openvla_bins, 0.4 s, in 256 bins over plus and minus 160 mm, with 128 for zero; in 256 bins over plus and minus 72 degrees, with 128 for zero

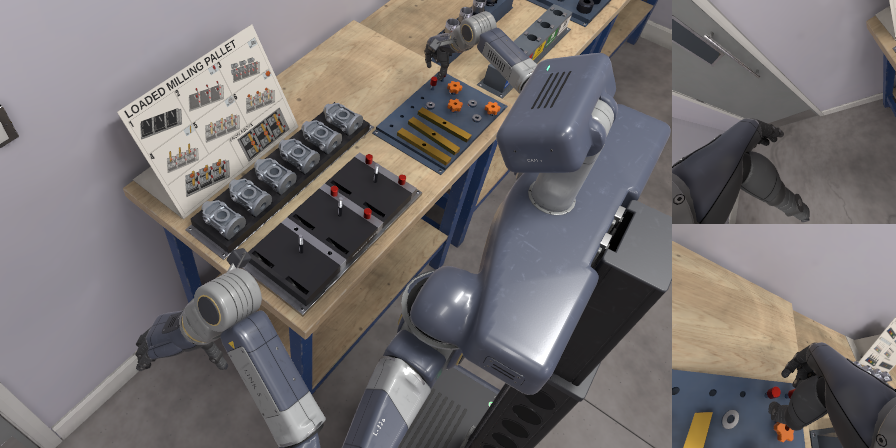R 275 -431 1724, -4 59 80, -44 -73 52, 25, tips 15 19 124, 15 74 125, 7 44 74, -10 40 66, -21 39 59. L -241 215 1000, 4 69 72, 97 15 -20, 96, tips 15 12 123, 21 -106 124, 4 -106 125, -13 -107 122, -28 -104 102. Base. Camera 1215, 3 -59 -81

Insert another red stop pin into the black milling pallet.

133 128 142 128 128 128 66 128 128 128 128 128 128 128 128 128 128 128 128 128 128 128 128 128 128 128 128 128 255 128 128 128 128 128 128 128 128 128 128 128 128 128 128 128 128 128 128
